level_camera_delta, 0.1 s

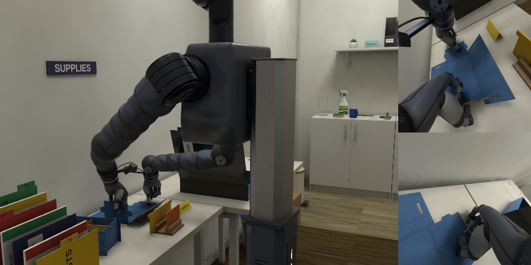R -226 580 1719, 0 100 -6, -10 6 99, 20, tips 16 22 106, 17 71 107, 6 43 74, -10 40 66, -22 39 60. L -304 544 1505, 5 96 -29, -19 -28 -94, 32, tips 16 -21 107, 20 -35 72, 6 -101 124, -13 -110 121, -21 -39 60. Base. Camera 577, 0 15 99, 100 1 0

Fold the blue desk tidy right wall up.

R495505495499500499501t500500500i500500500m500500500l500500500 L501517491491500498502t500499499i500500500m501496502r495493498l500500500 B500500500
